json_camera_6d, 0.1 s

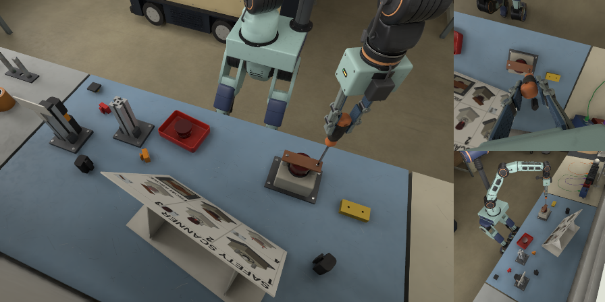R 252 -59 600, 0 54 84, 99 -9 6, 32. Base. Camera 1573, 0 -53 -84
{"arm": {"position": [0.252, -0.059, 0.600], "rotation": [-0.112, -0.838, 0.534, 0.994, -0.094, 0.062], "gripper": 0.032}, "base": [0.000, 0.000, 0.000]}

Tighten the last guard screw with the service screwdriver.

{"arm": {"position": [0.254, -0.057, 0.602], "rotation": [0.359, -0.785, 0.504, 0.933, 0.301, -0.196], "gripper": 0.000}, "base": [0.000, 0.000, 0.000]}
